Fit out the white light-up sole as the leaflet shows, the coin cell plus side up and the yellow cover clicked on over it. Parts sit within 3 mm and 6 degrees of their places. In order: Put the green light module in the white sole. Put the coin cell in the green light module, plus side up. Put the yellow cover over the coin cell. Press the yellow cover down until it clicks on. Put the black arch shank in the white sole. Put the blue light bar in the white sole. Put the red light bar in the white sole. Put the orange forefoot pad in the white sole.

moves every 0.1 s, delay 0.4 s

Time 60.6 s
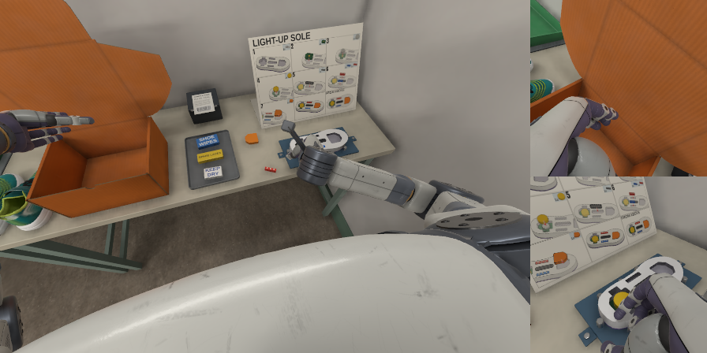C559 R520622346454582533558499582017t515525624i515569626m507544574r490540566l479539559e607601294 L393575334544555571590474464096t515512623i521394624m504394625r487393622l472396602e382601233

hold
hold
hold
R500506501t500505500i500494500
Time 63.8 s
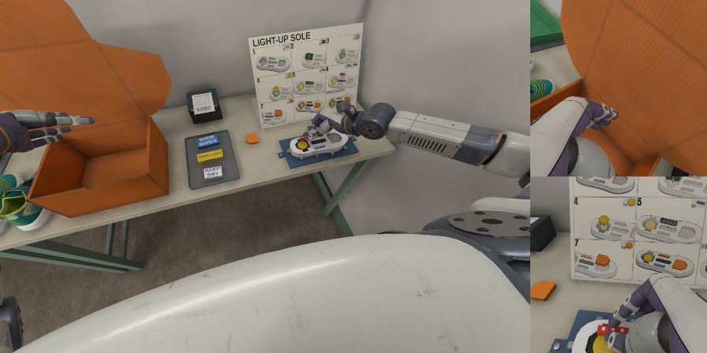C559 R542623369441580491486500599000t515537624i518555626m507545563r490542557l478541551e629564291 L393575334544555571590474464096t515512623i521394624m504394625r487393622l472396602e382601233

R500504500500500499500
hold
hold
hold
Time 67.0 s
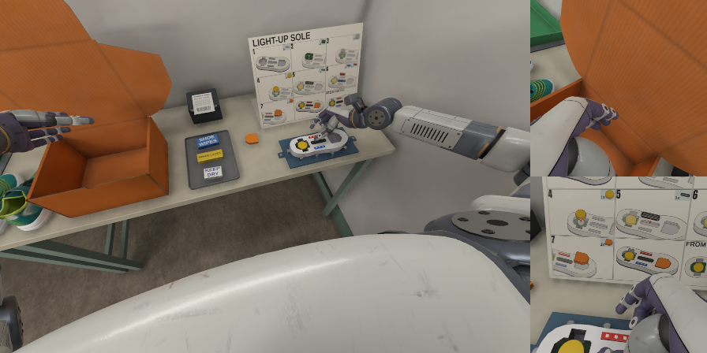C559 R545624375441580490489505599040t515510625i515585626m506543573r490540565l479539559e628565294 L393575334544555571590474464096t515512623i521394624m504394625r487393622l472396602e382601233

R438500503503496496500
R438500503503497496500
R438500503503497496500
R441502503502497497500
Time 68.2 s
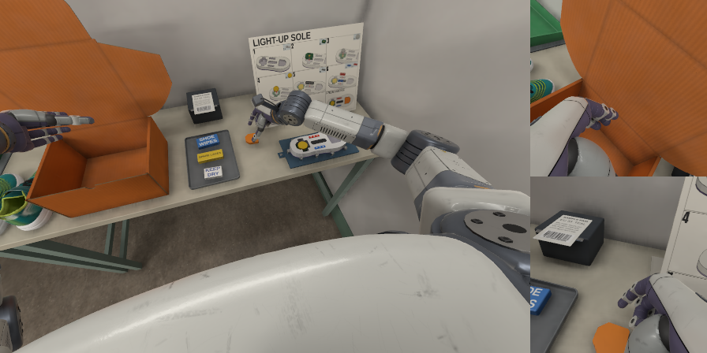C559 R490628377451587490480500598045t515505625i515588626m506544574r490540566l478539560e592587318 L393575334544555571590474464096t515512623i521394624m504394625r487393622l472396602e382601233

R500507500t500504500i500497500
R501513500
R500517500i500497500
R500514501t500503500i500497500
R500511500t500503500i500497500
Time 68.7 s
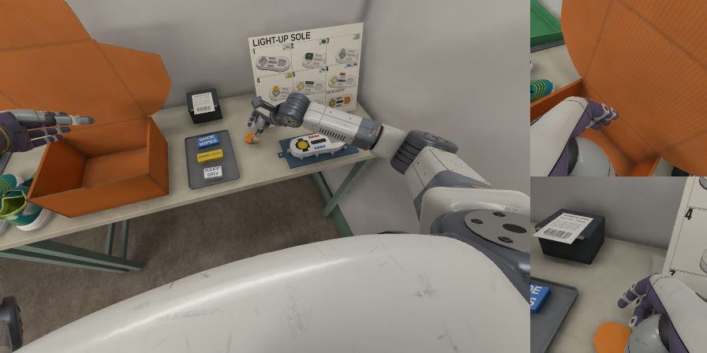C559 R490628377451587490480500598045t515505625i515588626m506544574r490540566l478539560e592587318 L393575334544555571590474464096t515512623i521394624m504394625r487393622l472396602e382601233

R500507500t500503500i500496500
Rt500503500i500496500
Rt500503500i500496500
R500500500t500503500i500495500
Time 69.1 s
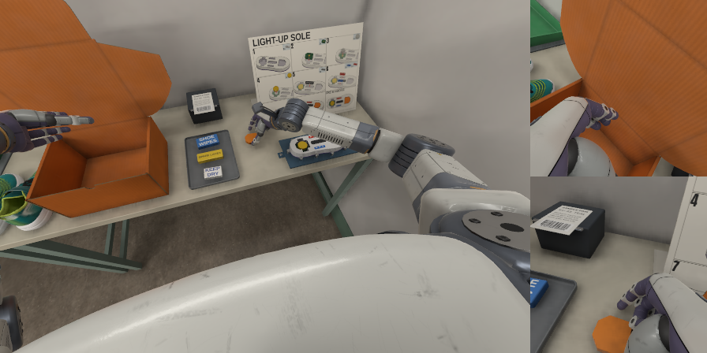C559 R490634377451587490480500598039t515510625i515584626m506544574r490540566l478539560e592590317 L393575334544555571590474464096t515512623i521394624m504394625r487393622l472396602e382601233

Rt500504500i500495500
Rt500504500i500494500
Rt500504500i500494500
Rt500499500i500498500
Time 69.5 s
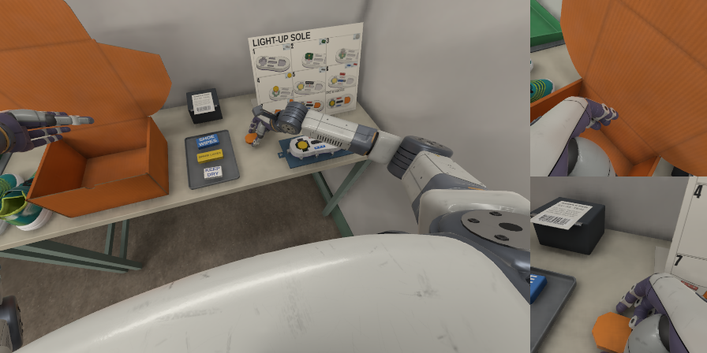C559 R490635377451587490480500598033t515513625i515579626m506544574r490540566l478539560e591590317 L393575334544555571590474464096t515512623i521394624m504394625r487393622l472396602e382601233

R500494500500499500500t500504499i500495499m500500499r500500499
R500484500500497500500t501509499i501491498m500500497r500500497l501500498
R505475500500489500500t501513498i501489497
R515471500500477499500m500500497r500500497l501501497
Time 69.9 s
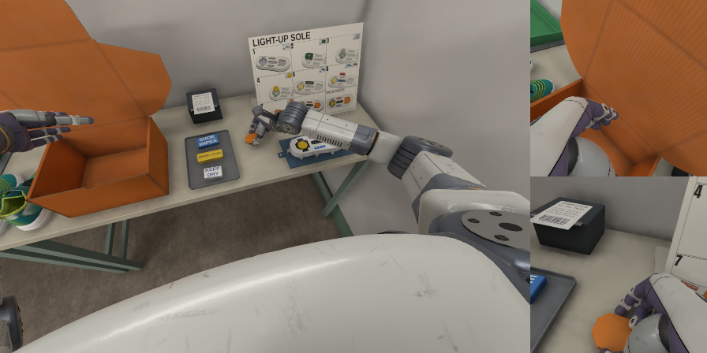C559 R490635377451587490480500598028t515516625i515574626m506544574r490540566l478539560e591590317 L393575334544555571590474464096t515512623i521394624m504394625r487393622l472396602e382601233

R524473501500468499500t501514498i501489498m500500497r500500497l501500497
R528481502500465500500m500500497
R528490501500466501500t500511498i501489498m500500497r500500497l500500498
R529496501500464501500t500505499i500494499m500500497r500500497l500500498
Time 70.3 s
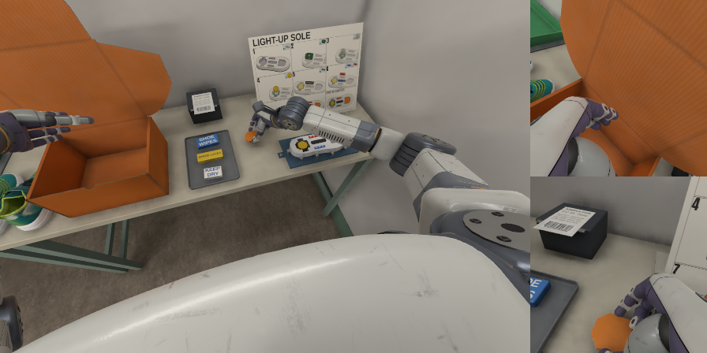C559 R491629377452587486471500596027t515516624i515572625m506544572r490540564l479539558e594584319 L393575334544555571590474464096t515512623i521394624m504394625r487393622l472396602e382601233

R530498500500460500500t499498502i499502502m500500506r500500505l500500504
R530499499500457500500t499498502
R529500499500455500500t499499502i499502502l500500505
R528500498500455500500t500504501i500497501
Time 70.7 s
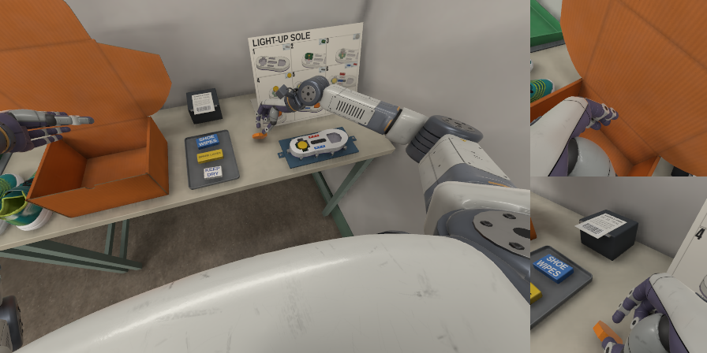C559 R501623377463587467433500575008t516529622i517561623m507544568r490540560l479539555e597578321 L393575334544555571590474464096t515512623i521394624m504394625r487393622l472396602e382601233

R527500498500456500500t500505500i500496500
R527500498500456499500t500506500i501494500
R527500497500456499500t500506500i501494500
R523500497500462499500i501495500
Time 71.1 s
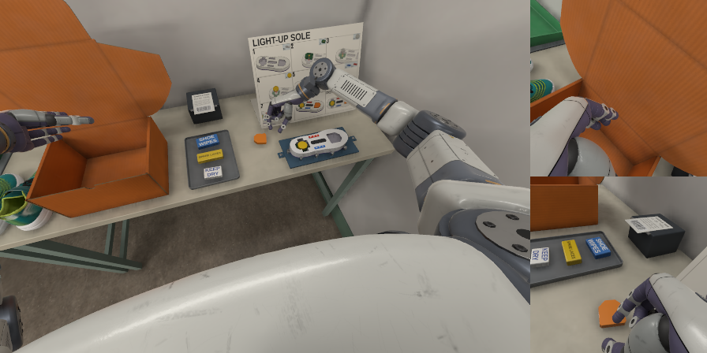C559 R514623376486587453404500528010t515528624i515563625m507544574r490540566l479539559e585578327 L393575334544555571590474464096t515512623i521394624m504394625r487393622l472396602e382601233

R518500498500471499500t500505500i501494500
R514500499500478498500t499505500i500495500
R512501498500480498500t500505500e475487505
R512501498500480499500t500502499i500497499e480482504
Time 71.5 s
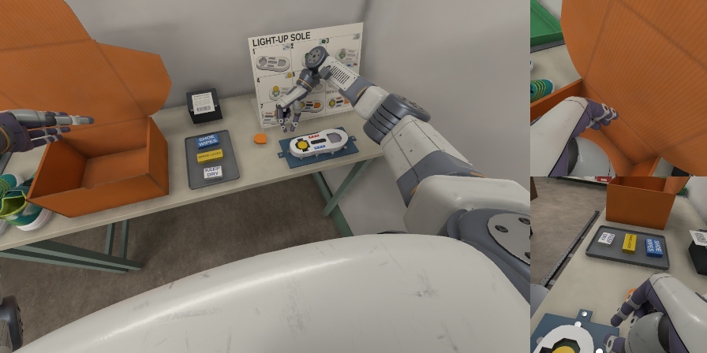C559 R525622375513587452404499473000t515535625i516557626m507544574r490540566l479539560e567572334 L393575334544555571590474464096t515512623i521394624m504394625r487393622l472396602e382601233

R512500498500480499500t501506498i501493498m500500499r500500499l500500499e483481504
R513500499500481499500t501509497i502490497m500500497r500500497l501500497e485482503
R513500498500481500500t500505498i501494498e490485502
R514500498500482500500m500500497r500500497e495487502
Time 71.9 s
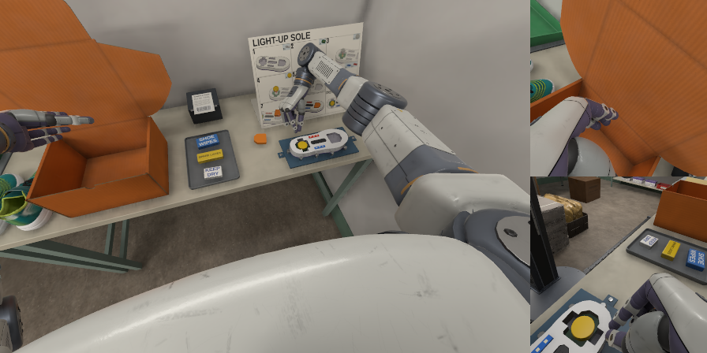C559 R531623374527587458416500445000t515540625i516552626m507544574r490540566l479539560e557567336 L393575334544555571590474464096t515512623i521394624m504394625r487393622l472396602e382601233

R518500497500476500500m500500497r500501498l500500498e502486502
R525501496500467499500i501496499m500500497r500501498l500501498e510483502
R531500495500460499500t501504499e521477502
R536500494500457500500e531473501
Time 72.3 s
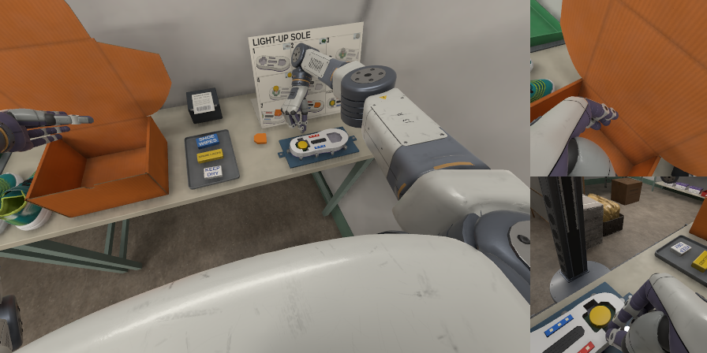C559 R536622374537587466433500426000t515540624i517551625m507544572r490540563l479539557e554561337 L393574334544555571590474464096t515512623i521394624m504394625r487393622l472396602e382601233

R539500493500458500500e536472499
R543501493500459500500e539472496 Le500500500
R538503494500466500500e536480494
R531507496500476500500e528492495
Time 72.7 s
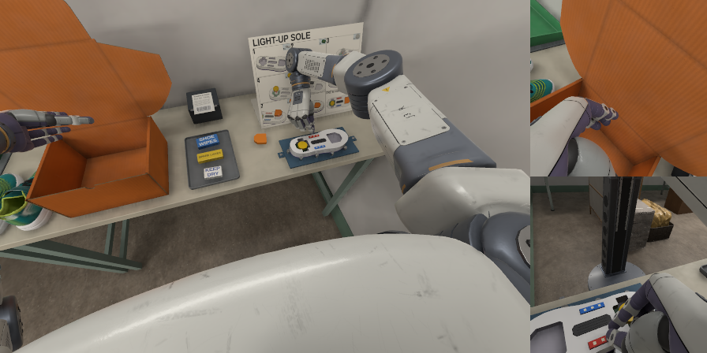C559 R546623373548587485471500404000t515540624i517551626m507544569r490541561l479540555e560553338 L393575334544555571590474464096t515512623i521394624m504394625r487393622l472396602e382601233

R519508498500487500500i500497499e518500496
R509506500
R502503500
R499501499500500500500
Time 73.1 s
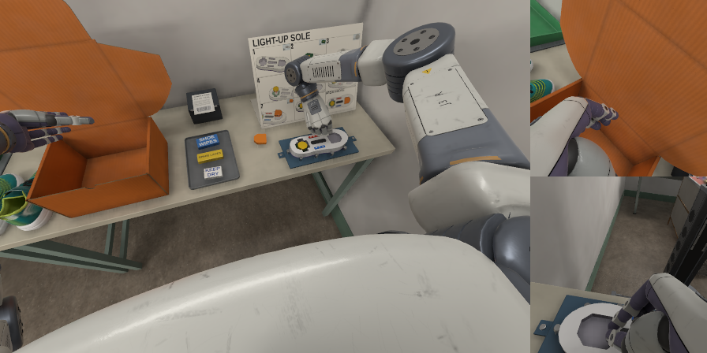C559 R561623372549587510520500402000t515539624i517550625m507544568r490541561l479540555e574545336 L393574334544555571590474464096t515512623i521394624m504394625r487393622l472396602e382601234

R499501499
Rt500504498
hold
R499498500t500503498i501498499
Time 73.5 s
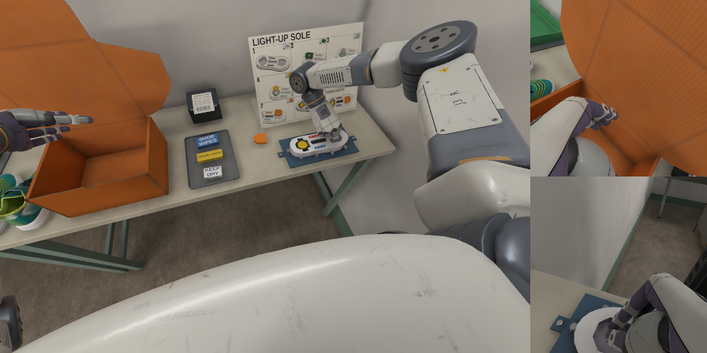C559 R565625372548587514527500404000t515539624i517551625m507544568r490541561l479540555e576545336 L393574334544555571590474464096t515512623i521394624m504394625r487393622l472396602e382601234

R494491501500502500500t500492501i499510502m500500501r500500501l500500501
R485485502499506501500t500475502i498529503m500500504r500500502l500499502
R467485504499517505500t500466500i498540501m500500505r500498503l500499504
R451491506499528508500i499534499m500500505r500499503l500499503
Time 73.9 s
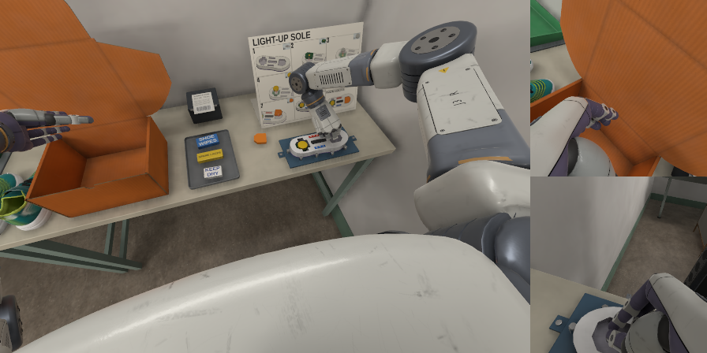C559 R565625372548587514528500404000t515539624i517550625m507544568r490541561l479540555e576545336 L393574334544555571590474464096t515512623i521394624m504394625r487393622l472396602e382601234

R443496507500539511500i500518497e466517507
R443499507501544512500r500500502l500500501
R447500507504546513500t500499500r500501501
R450501505506546513500
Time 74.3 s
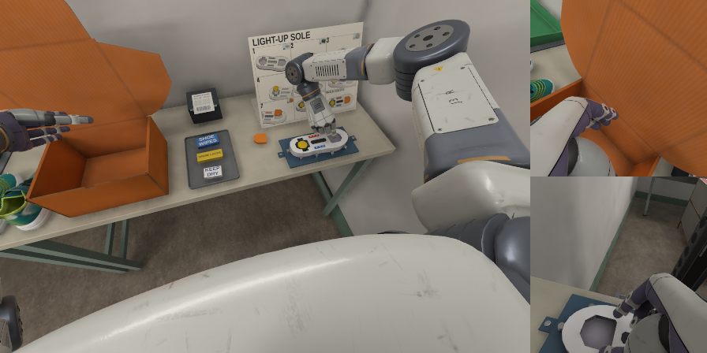C559 R554620373545589504508501400040t515509625i515584628m507544573r490539564l479539558e570547337 L393574334544555571590474464096t515512623i521394624m504394625r487393622l472396602e382601234

R452500505508547512500e527500496
R452499504509547511500t500501500i499499499e537495494
R450499504511547510500e540491493
R446500503512547508500e538491491
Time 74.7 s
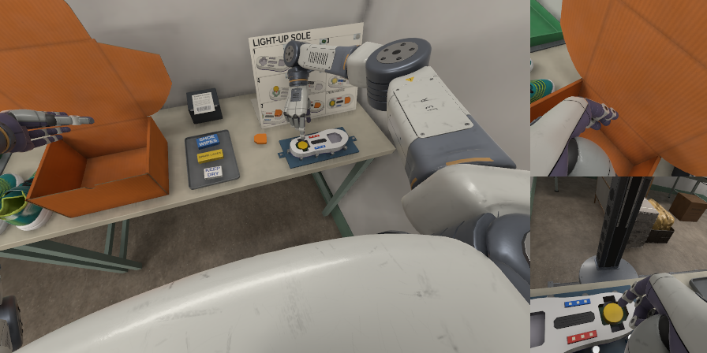C559 R532621374527595486452501412048t515504624i515590626m507544575r490540566l478539559e565552338 L393575334544555571590474464096t515512623i521394624m504394625r487393622l472396602e382601233

R444505503512544506500e526489492
R447512502512539504500e511491497
R463518501509528503500e502495500
R481522499506516502500e500501500
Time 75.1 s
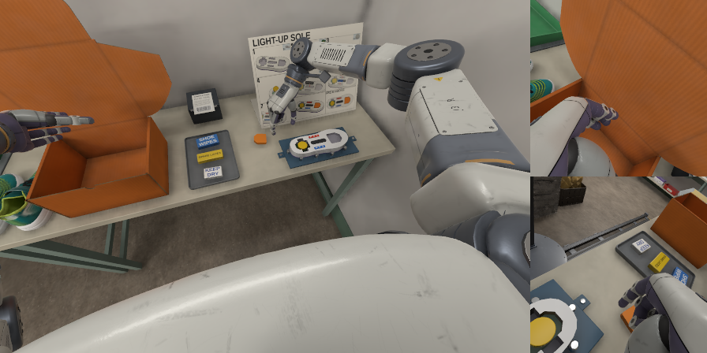C559 R512621376507599489410502456047t515505624i515589625m507544575r490540566l478539559e577550335 L393574334544555571590474464096t515512623i521394624m504394625r487393622l472396602e382601233

R495516500503507502500
hold
hold
hold
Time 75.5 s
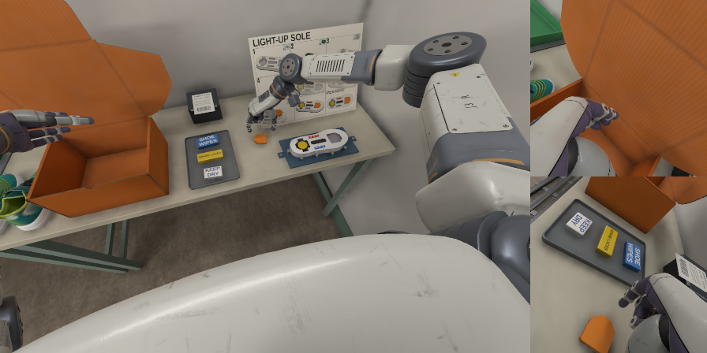C559 R498627377501600499400501494047t515505624i515589625m507544575r490540566l478539559e580548335 L393575334544555571590474464096t515512623i521394624m504394625r487393622l472396602e382601233

hold
R500501500e502504499
Re503513499
Re506520497
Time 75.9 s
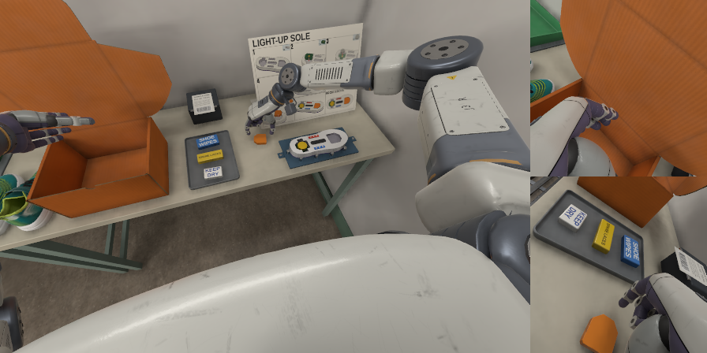C559 R497629377500600500400500496047t515505624i515589625m507544575r490540566l478539559e580549335 L393575334544555571590474464096t515512623i521394624m504394625r487393622l472396602e382602233

Re507523496
Re506523496
Re504524496
Re504522495
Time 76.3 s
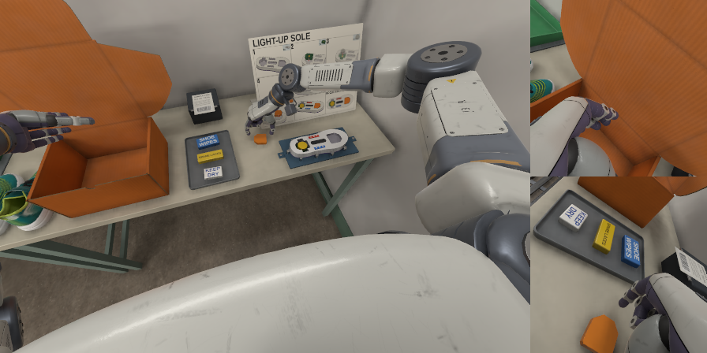C559 R497629377500600500400500496047t515505624i515589625m507544575r490540566l478539559e581553334 L393575334544555571590474464096t515512623i521394624m504394625r487393622l472396602e382602233

hold
hold
hold
hold
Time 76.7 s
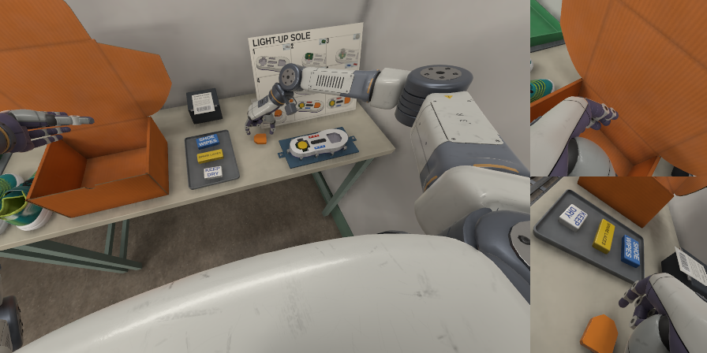C559 R497629377500600500400500496047t515505624i515589625m507544575r490540566l478539559e583561332 L393575334544555571590474464096t515512623i521394624m504394625r487393622l472396602e382601233

R500506500t500506500i500494500
R500513500
R500517500i500494500
R500515500t500505500i500494500
R500511500t500504500i500494500
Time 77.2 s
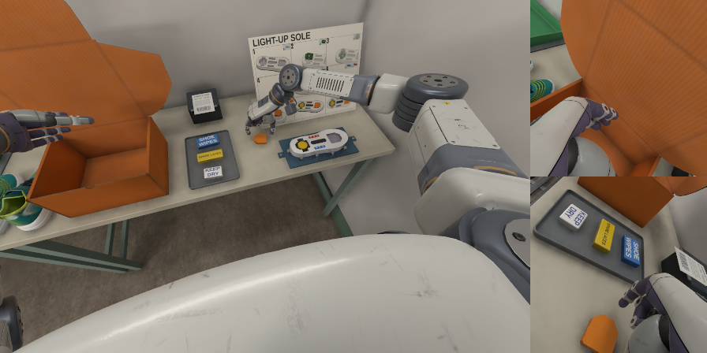C559 R497629377500600500400500496045t515505624i515588625m507544575r490540566l478539559e583563332 L393575334544555571590474464096t515512623i521394624m504394625r487393622l472396602e382601233

R500507499i500495500
R500503500t500503500i500495500
Rt500503500i500495500
Rt500504500i500495500
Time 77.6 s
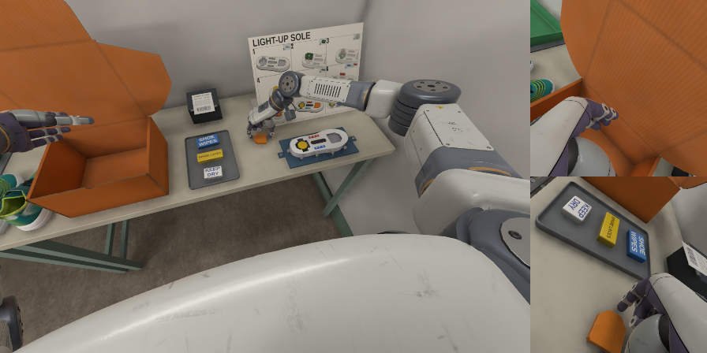C559 R497635377500600500400500496034t515512624i515580625m507544575r490540566l478539559e582566332 L393575334544555571590474464096t515512623i521394624m504394625r487393622l472396602e382601233

Rt501501500i501499500
Rt501505500i501496500m500500499l501500499
Rt501509499i501491499m500500497r500500497l501500497
Rt500511499i501489498
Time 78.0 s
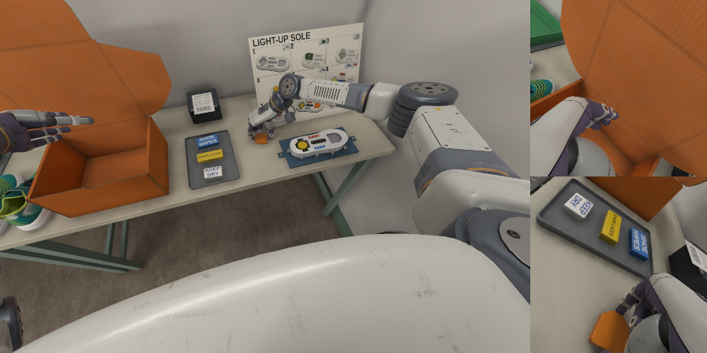C559 R497636377500600500400500496030t515515624i515575625m507544575r490540566l478539559e582566332 L393575334544555571590474464096t515512623i521394624m504394625r487393622l472396602e382601233

R500494500500501500500m500500497
R500485500500503500500t500513498i501488498m500500497r500500497l500500498
R506474500500512499500t501513498m500500497l501500498
R517469499500524499500m500500497r500500497l501501498
R528473498500535500500m500500497r499500497l500501498
R534483497500540501500
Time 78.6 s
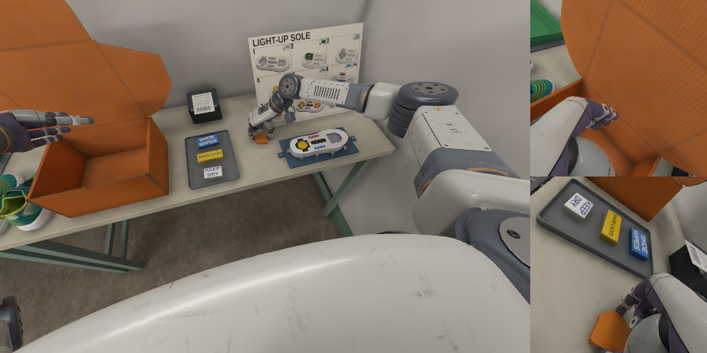C559 R497635377500600500400500497028t515515624i515574625m507544571r491540563l479539557e583565332 L393575334544555571590474464096t515512623i521394624m504394625r487393622l472396602e382601233

R535493496500541501500m500500497r500501497l500500498
R534498497500542500500e531496481
R533500498500543500500m500500497r500501498l500501498e524505483
R532500499500544500500
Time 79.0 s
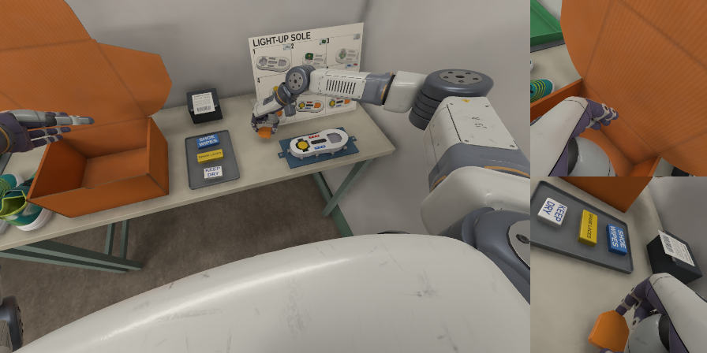C559 R504624377501600500404501529028t515516624i515574625m507544567r490540559l479540554e596556327 L393575334544555571590474464096t515512623i521394624m504394625r487393622l472396602e382601233

R532500499500543500500
R531499499500543500500m500501499r500502499l500501499
R530500499500543500500
R530500499500544500500e499504500
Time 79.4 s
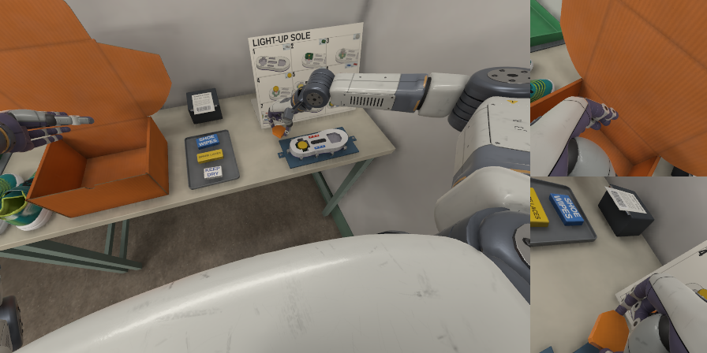C559 R517623375501600500434501575028t515516624i515574625m507544564r490541557l479541552e606556321 L393575334544555571590474464096t515512623i521394624m504394625r487393622l472396602e382601233

R530500499500544499500e496503503
R531500498500543499500e493502505
R531501497499543499500e493504505
R532501498499543500500e493504505
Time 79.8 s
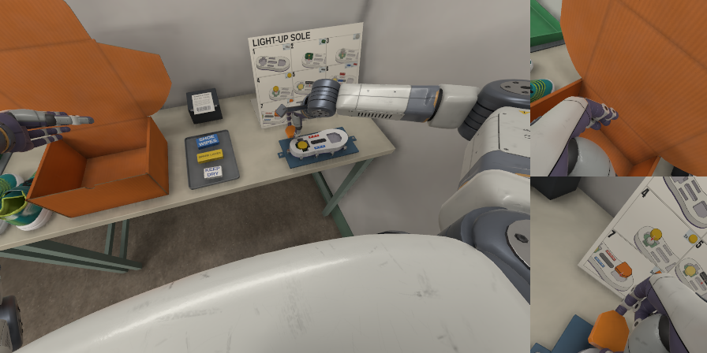C559 R529623375500600500484500599028t515516624i515574625m507545563r490543556l478542551e609558318 L393574334544555571590474464096t515512623i521394624m504394625r487393622l472396602e382601233

R533501498499544500500e492501506
R535501498500544499500e494500505
R537500497499542499500e496500503
R541501497499541499500e501502499
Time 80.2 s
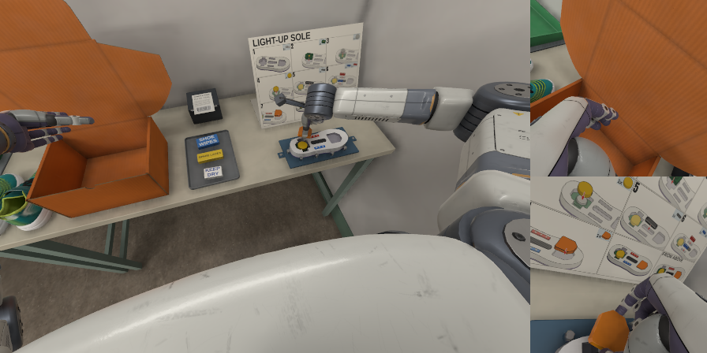C559 R541623374500600500539500592028t515516624i515574625m507545563r490543556l478542551e607559320 L393575334544555571590474464096t515512623i521394624m504394625r487393622l472396602e382601233

R540503497499536500500e503502497
R532506498500526499500
R522508499500515500500
R511507499
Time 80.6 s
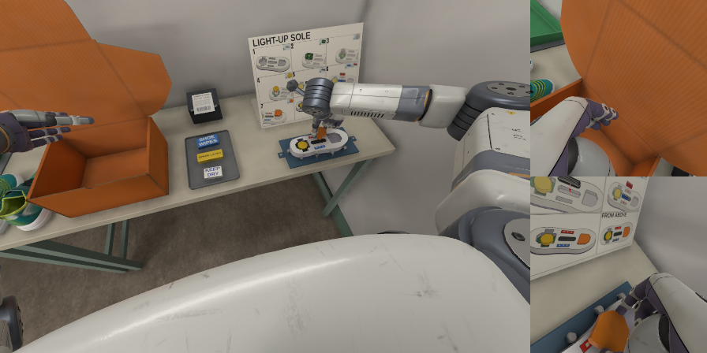C559 R555623373500600500582500557028t515516624i515574625m507545563r490543556l478542551e606559320 L393575334544555571590474464096t515512623i521394624m504394625r487393622l472396602e382601233

R503505500500502500500
R499502500
hold
hold
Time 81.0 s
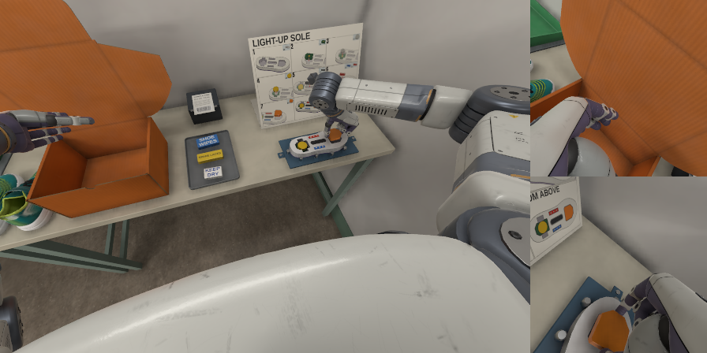C559 R566626373500600500596500528028t515516624i515574625m507545563r490543556l478542551e608561319 L393575334544555571590474464096t515512623i521394624m504394625r487393622l472396602e382601233

R501500499499500501500
R501501499499500503500
R501502500
R500503500
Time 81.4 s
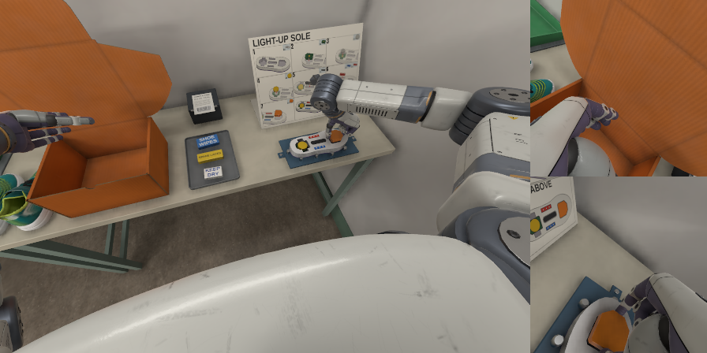C559 R566626373500600500596500528028t515516624i515574625m507545563r490543556l478542551e607561319 L393575334544555571590474464096t515512623i521394624m504394625r487393622l472396602e382601233

hold
hold
hold
R500501500t500509499i501491499
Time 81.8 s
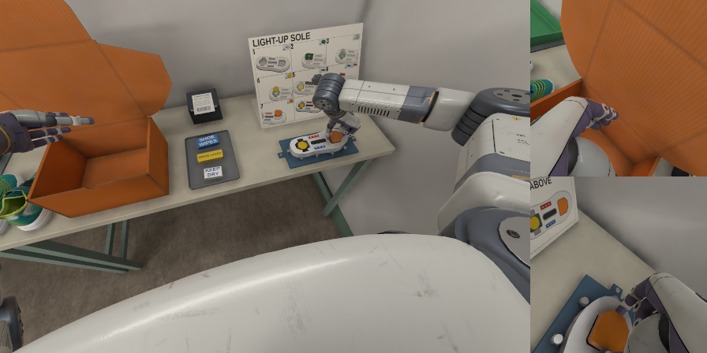C559 R566627372498600499596502527028t515516624i515574625m507545563r490543556l478542551e608561318 L393575334544555571590474464096t515512623i521394624m504394625r487393622l472396602e382601233

Rt500503500i500497500
Rt500499500i500501500
R500501500t500497500i500503500
Rt500495500i500505500
Rt500493500i500510500m500499505r500498504l500498504
Rt500496500i500511500m500499506l500499503
Rt501499500i501510500m500500506r500498507l501498506
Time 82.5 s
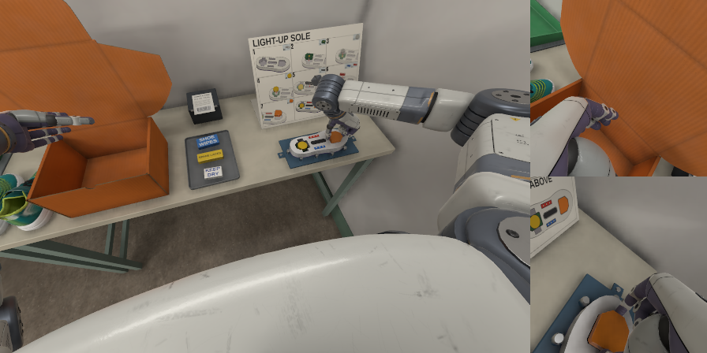C559 R566628372498600499596502528030t515515624i514575625m507545563r490543556l478542551e608561318 L393575334544555571590474464096t515512623i521394624m504394625r487393622l472396602e382601233

Rt501500500i501508500m500500506l500499503
R500493500t500489500i501517499m500500505l500500503
R500483500t500489500i501518498m500499504r500500502l500500502
R502468492i500509499r500500502
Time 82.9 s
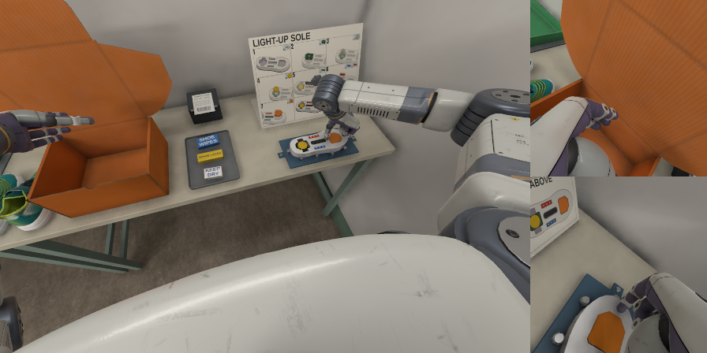C559 R566628372498600499596502528040t515509624i515583625m507544568r490541559l478541554e608561318 L393575334544555571590474464096t515512623i521394624m504394625r487393622l472396602e382601233

R506458480i499497501
R510456465r500500502l500500501
R513461456i500495501
R512471457499500500500i500498500e522486478
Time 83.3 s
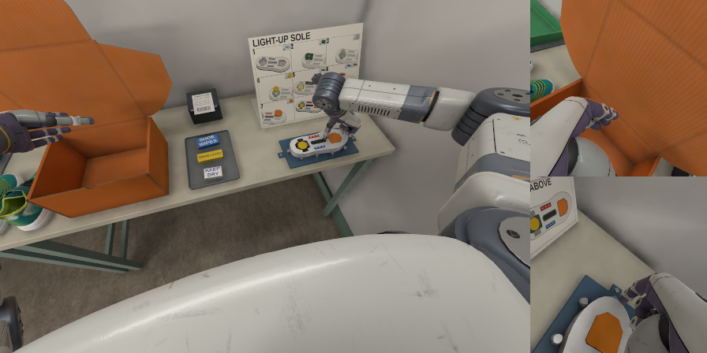C559 R566624372498600499596502528057t515500624i516601624m507544573r490541564l478540557e609559317 L393575334544555571590474464096t515512623i521394624m504394625r487393622l472396602e382601233

R510480466l501499501e517486482
R505489480e509490490
R502495491
hold
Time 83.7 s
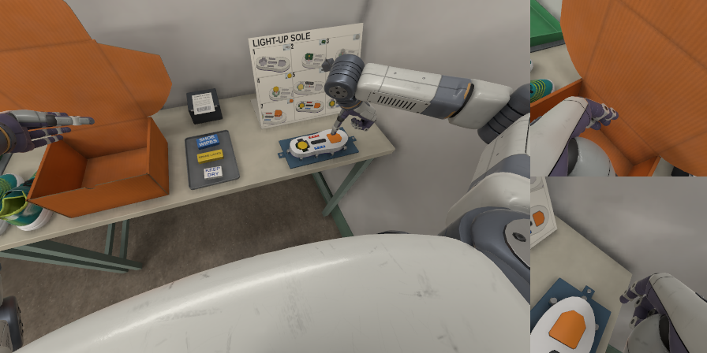C559 R570608359498600500596502528056t515498624i515595626m507543574r490540566l478540559e619554309 L393575334544555571590474464096t515512623i521394624m504394625r487393622l472396602e382602233

hold
hold
hold
hold
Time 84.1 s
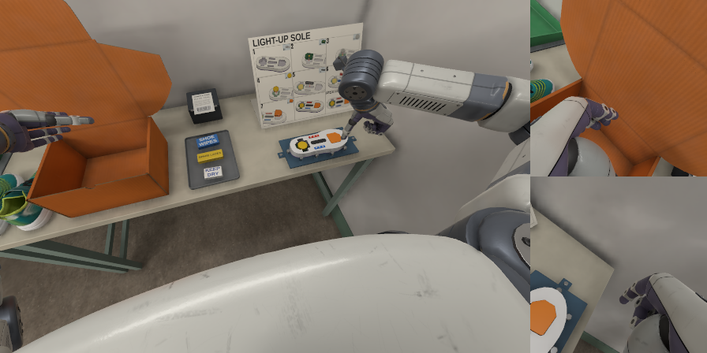C559 R572604352498600499596502528056t515498624i515595625m507543574r490540566l479539559e621551307 L393575334544555571590474464096t515512623i521394624m504394625r487393622l472396602e382601233

hold
hold
hold
hold
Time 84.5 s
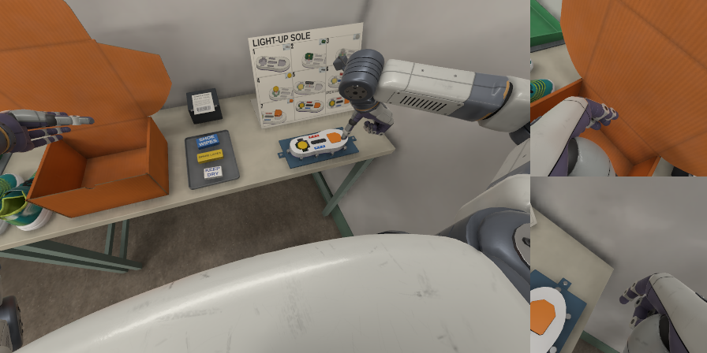C559 R572604352498600499596503527056t515498624i515595625m507543574r490540566l479539560e621551307 L393575334544555571590474464096t515512623i521394624m504394625r487393622l472396602e382601233

hold
hold
hold
hold
